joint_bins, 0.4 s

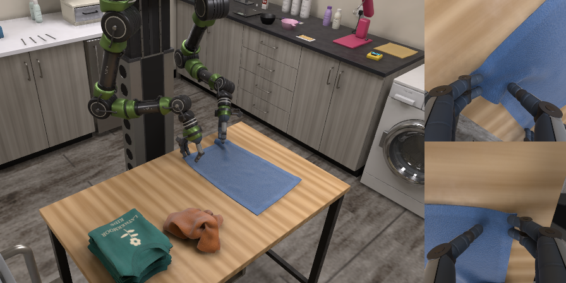R joints -37 -23 128 -19 -71 -150, 327 -74 848, -2 0 -100, -99 -14 2, 39, tips 0 -29 145, 12 27 146, -12 28 146. L joints -8 -39 134 -145 49 -44, 310 122 854, 19 -17 -97, 74 -62 26, 39, tips 0 29 146, 12 -27 146, -12 -27 147. Torso joints 637. Base. Camera 1392 -951 1851, -61 57 -56, 66 75 5

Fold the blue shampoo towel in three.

127 128 122 127 133 131 79 128 128 128 128 128 128 128 128 128 127 129 122 130 124 126 78 128 128 128 128 128 128 128 128 128 128 128 128 128
